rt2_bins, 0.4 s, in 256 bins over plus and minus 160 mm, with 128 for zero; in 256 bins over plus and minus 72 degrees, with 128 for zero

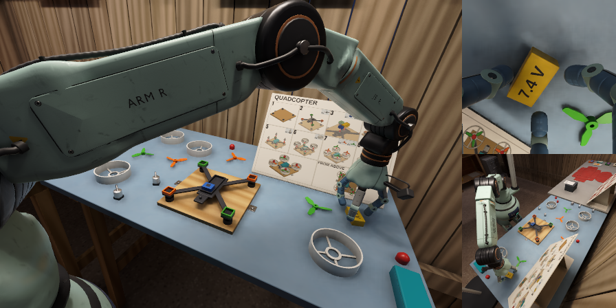R 480 -447 33, 0 -1 -100, -26 96 -1, 54, tips 0 -35 147, 30 18 147, -30 18 147. Base. Camera -82 -297 406, 83 33 -45, 40 -92 7

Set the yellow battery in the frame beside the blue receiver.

0 128 128 120 128 128 128 158 128 128 128 128 128 128 128 128 128 128 128 128
